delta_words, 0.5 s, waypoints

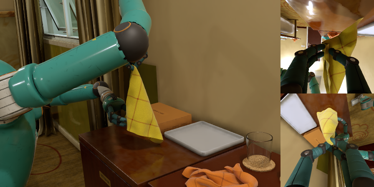R -31 198 1126, 0 95 31, -99 5 -13, 0, tips 0 0 144, 12 9 145, -12 2 147. L -80 406 1135, 48 35 -81, 86 1 51, 9, tips 0 12 145, 12 -14 146, -12 -14 146. Base. Camera 520, -2 26 97, 100 7 0

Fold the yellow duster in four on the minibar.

R right 0t500512493i500494497m500487494 L close 9t500491500i500508500m500507500 B500500500
